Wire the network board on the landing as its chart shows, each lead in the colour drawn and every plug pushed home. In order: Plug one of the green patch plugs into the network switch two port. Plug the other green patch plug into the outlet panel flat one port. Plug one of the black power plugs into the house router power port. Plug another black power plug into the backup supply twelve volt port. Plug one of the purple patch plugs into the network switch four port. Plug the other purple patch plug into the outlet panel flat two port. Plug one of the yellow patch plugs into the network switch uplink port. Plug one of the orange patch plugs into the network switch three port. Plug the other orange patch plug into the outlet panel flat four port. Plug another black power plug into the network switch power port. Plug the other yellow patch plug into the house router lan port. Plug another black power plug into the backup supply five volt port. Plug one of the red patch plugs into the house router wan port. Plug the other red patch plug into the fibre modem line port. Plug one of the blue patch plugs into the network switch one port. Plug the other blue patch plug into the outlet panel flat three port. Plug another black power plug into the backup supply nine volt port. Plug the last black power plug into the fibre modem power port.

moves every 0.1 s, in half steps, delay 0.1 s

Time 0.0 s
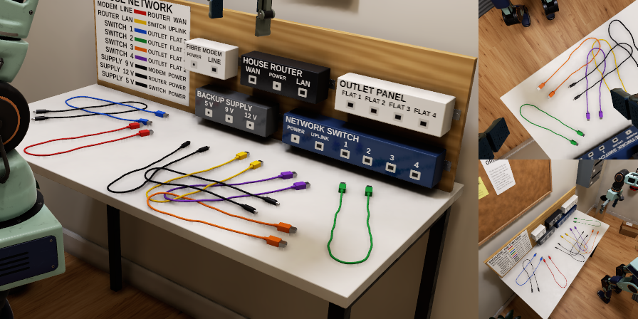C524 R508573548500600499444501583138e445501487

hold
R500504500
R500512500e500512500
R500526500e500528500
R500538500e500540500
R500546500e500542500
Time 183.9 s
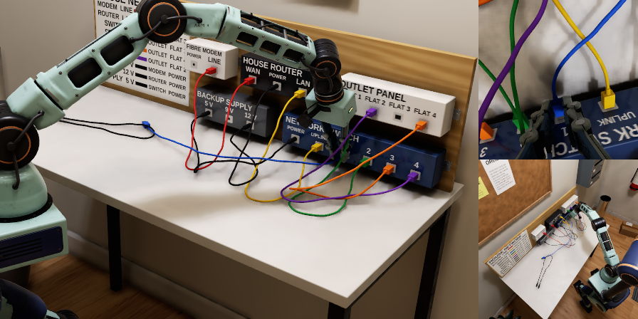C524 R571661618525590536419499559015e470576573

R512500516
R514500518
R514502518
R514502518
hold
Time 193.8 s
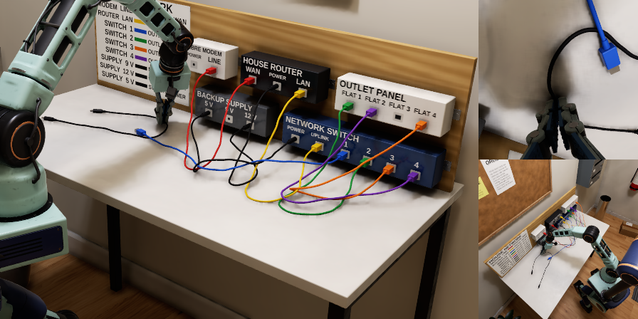C524 R458670689483591539409501459003e434561596

R500500500
hold
hold
hold
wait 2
R498490500
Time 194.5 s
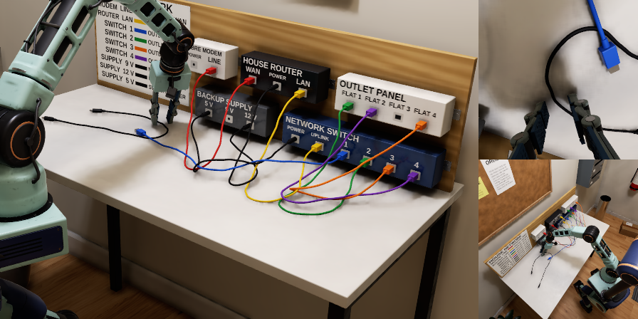C524 R458670689483590539409500459032e434561596

R496472496
R492458486500494500500
R486456472500484500500
R479464458500476500500
R471478446498470500500
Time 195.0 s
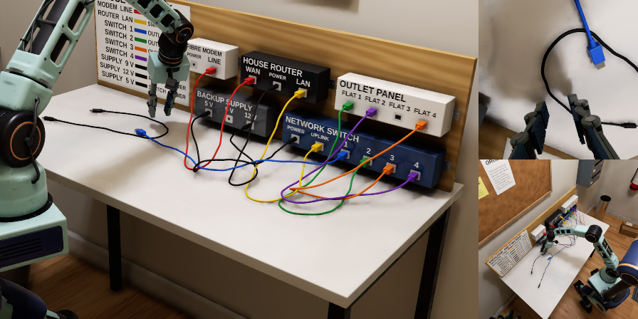C524 R457663686481590538411500455032e432557591

R473490442498468500500
R475500448500470502500
R479504456500478502500
R482506468498486500500
R488504478498492500500
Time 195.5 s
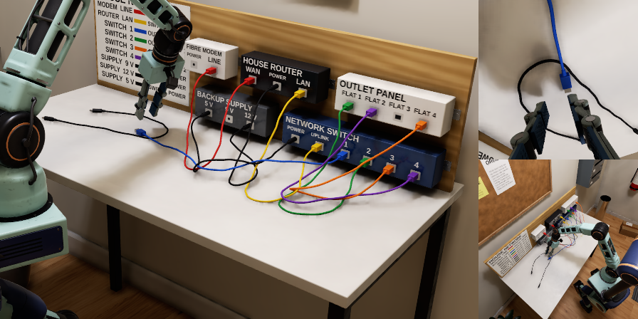C524 R449660671471590532426500432032e432551582

hold
hold
hold
R490510510500504500490e490502510
R480518518500510500500
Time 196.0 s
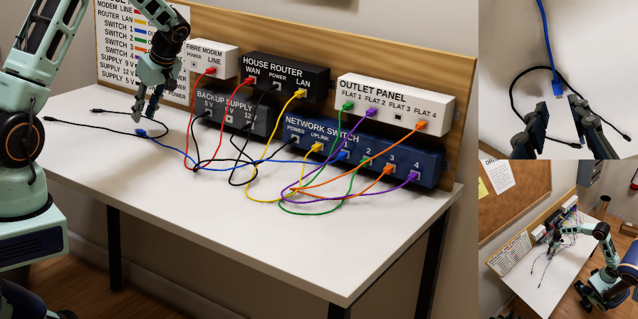C524 R448660669471591531428500431032e431551583

R476522522500512500500
R480524520500510500500
R486530512500506500500
R496536506
R500526502
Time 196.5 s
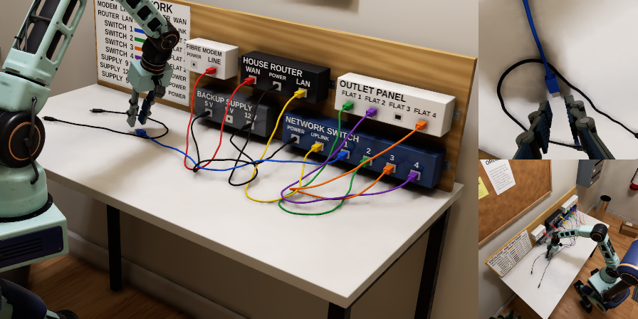C524 R443668674473591533422500437022e431553587

R502514498
R506504492
R512500484
R516500480
R516500480
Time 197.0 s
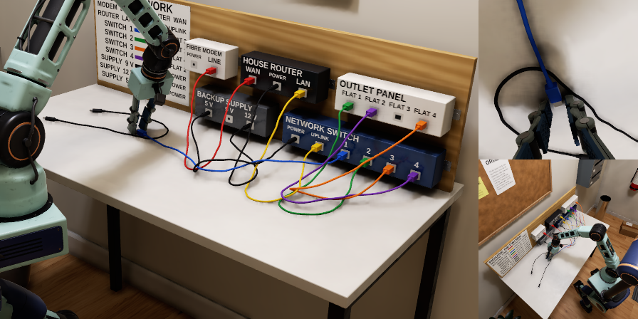C524 R445670672473591533422500437022e432553586

R514500482
R514502482
R508504490
R504504496
hold
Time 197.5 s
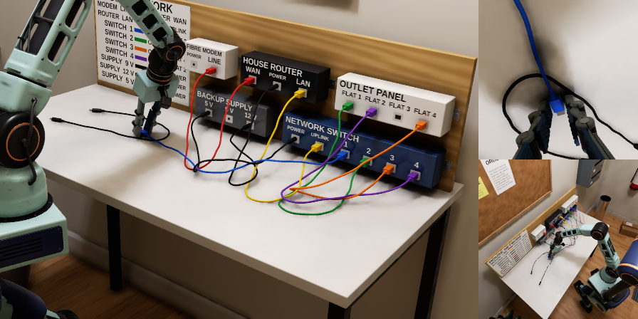C524 R448671668473590533422500437022e434553584

hold
hold
R504502496
R506498494
R508502492
R506506494
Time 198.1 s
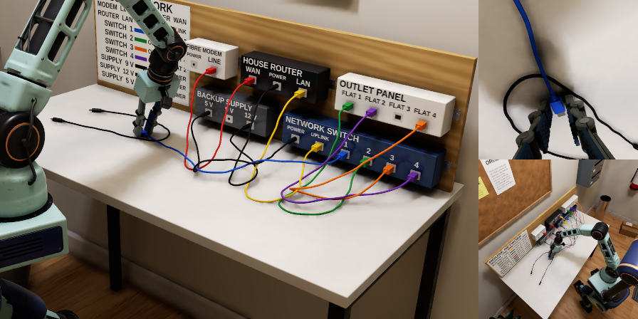C524 R449670667473591533422500437022e434552583

R504506496
hold
hold
hold
R502506498498500498478
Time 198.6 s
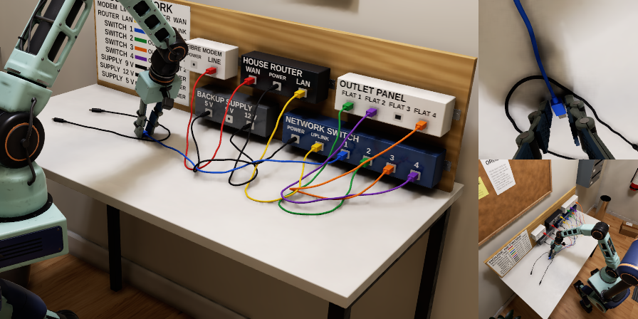C524 R449671666473590533422500437022e434552583

hold
hold
hold
hold
hold
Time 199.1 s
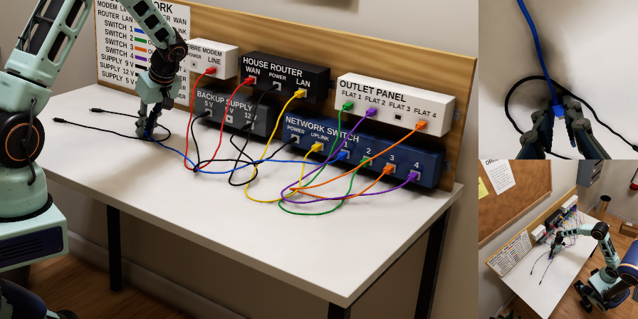C524 R449671666473591533422500437015e434552583

hold
hold
R500482500
R502458498
R502430494500502500500
R506418486500504502500
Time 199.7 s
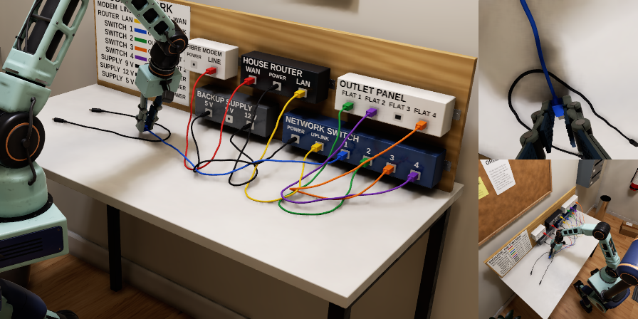C524 R450663666474591533422500438015e431549580

R514410470500512502500
R525416452500520502500
R533430432502526502500
R541450421502530502500
R545468411500532500500
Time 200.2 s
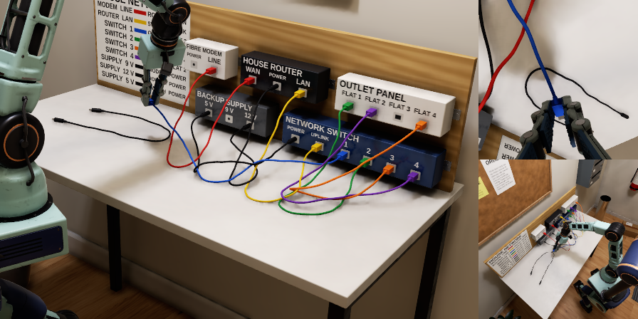C524 R456643653479590538412500452015e423541566

R549480407500532500500
R553488411500530502500
R561490413500530502500
R567488419500530500500
R573486423500532500500
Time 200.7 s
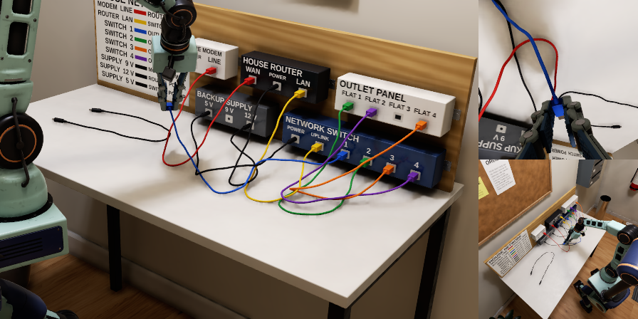C524 R473638627492589545401500483015e414536550

R579486431500532500500
R587484439500532500500
R593482447500532500500
R597480455500532500500
R597480461500532500500
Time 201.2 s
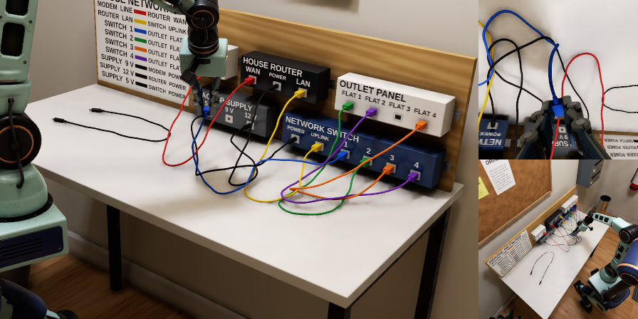C524 R497633610505589545401499513015e417537549

R599480465500532498500
R600480467502532498500
R600480467502532498500
R603478465502534498500e540514521
R599480465502532498500
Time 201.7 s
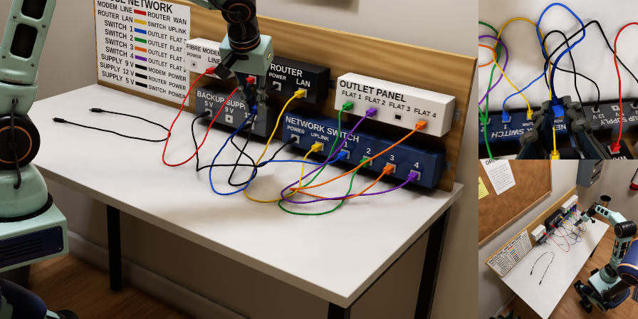C524 R524627601519588543410499543015e428540553

R590482471500528498500
R582482473500524496500
R560486481500516496500
R540490487502508498500
R520496494
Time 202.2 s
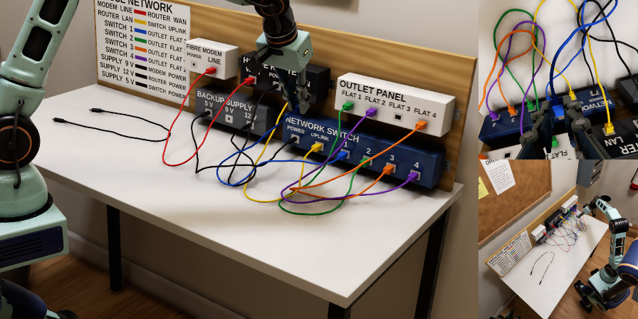C524 R543623595527588539419499558015e438544556

hold
R500500500
hold
hold
B501496500
B503490500
